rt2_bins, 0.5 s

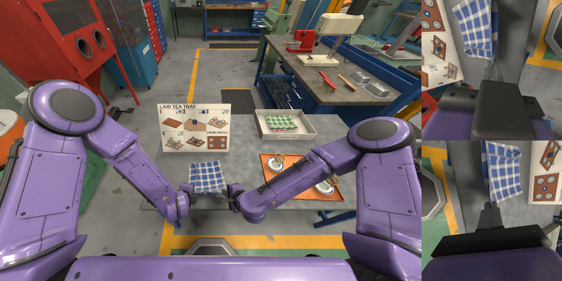R 356 -67 914, 50 30 -81, 83 10 55, 3. L 356 88 915, 52 -10 -85, -83 20 -52, 3. Base. Head 0 50. Camera 127 0 1543, 64 0 -77, 0 -100 0

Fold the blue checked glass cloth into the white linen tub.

0 151 119 186 128 159 132 255 152 120 186 129 158 133 255 128 128 128 128 128
